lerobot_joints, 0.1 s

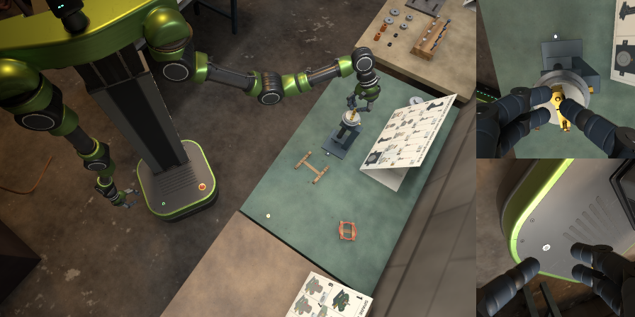R joints 101 -5 30 40 -41 95, 100 -252 403, -4 54 -84, -72 57 40, 29, tips 0 -24 145, 12 23 147, -12 23 146. L joints 69 53 65 29 -89 138, 376 849 1032, 0 0 -100, 94 35 0, 7, tips 0 12 144, 12 -12 145, -12 -12 145. Torso joints 579. Base. Camera 788 142 2042, -37 15 -92, 41 91 -2
{"right_j1.pos": 101.4, "right_j2.pos": -5.3, "right_j3.pos": 30.4, "right_j4.pos": 39.6, "right_j5.pos": -40.6, "right_j6.pos": 95.3, "right_grip.pos": 23, "right_thumb_x.pos": 0.0, "right_thumb_y.pos": -23.8, "right_thumb_z.pos": 144.8, "right_index_x.pos": 11.5, "right_index_y.pos": 22.7, "right_index_z.pos": 146.5, "right_middle_x.pos": -11.5, "right_middle_y.pos": 22.5, "right_middle_z.pos": 146.3, "left_j1.pos": 69.3, "left_j2.pos": 53.4, "left_j3.pos": 64.9, "left_j4.pos": 29.1, "left_j5.pos": -89.4, "left_j6.pos": 138.4, "left_grip.pos": 5, "left_thumb_x.pos": 0.0, "left_thumb_y.pos": 12.3, "left_thumb_z.pos": 143.6, "left_index_x.pos": 11.5, "left_index_y.pos": -11.8, "left_index_z.pos": 144.9, "left_middle_x.pos": -11.5, "left_middle_y.pos": -11.6, "left_middle_z.pos": 145.0, "t1.pos": 579.5, "forward.pos": 0.0, "left.pos": 0.0, "turn_left.pos": 0.0}

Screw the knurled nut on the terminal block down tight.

{"right_j1.pos": 101.3, "right_j2.pos": -5.3, "right_j3.pos": 30.5, "right_j4.pos": 39.6, "right_j5.pos": -40.6, "right_j6.pos": 95.3, "right_grip.pos": 23, "right_thumb_x.pos": 0.0, "right_thumb_y.pos": -23.9, "right_thumb_z.pos": 144.8, "right_index_x.pos": 11.5, "right_index_y.pos": 22.8, "right_index_z.pos": 146.5, "right_middle_x.pos": -11.5, "right_middle_y.pos": 22.6, "right_middle_z.pos": 146.2, "left_j1.pos": 69.3, "left_j2.pos": 54.1, "left_j3.pos": 65.0, "left_j4.pos": 29.1, "left_j5.pos": -90.2, "left_j6.pos": 138.9, "left_grip.pos": 8, "left_thumb_x.pos": 0.0, "left_thumb_y.pos": 15.3, "left_thumb_z.pos": 144.6, "left_index_x.pos": 11.5, "left_index_y.pos": -14.8, "left_index_z.pos": 145.9, "left_middle_x.pos": -11.5, "left_middle_y.pos": -14.6, "left_middle_z.pos": 146.0, "t1.pos": 579.5, "forward.pos": -0.2, "left.pos": -0.1, "turn_left.pos": 0.0}
